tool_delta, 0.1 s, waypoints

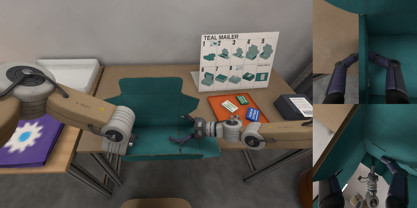R 73 560 342, -88 38 30, -6 53 -85, 82, tips 0 -49 146, 0 49 147. L -136 579 307, -11 85 52, 99 9 6, 4, tips 0 14 141, 0 -7 141. Base. Head -1 49. Camera 599, 0 76 65, 100 0 0

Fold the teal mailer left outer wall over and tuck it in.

R507507502500503497520t500500500i500519497 L502502499499501499496t500486495i500525486 B500501500
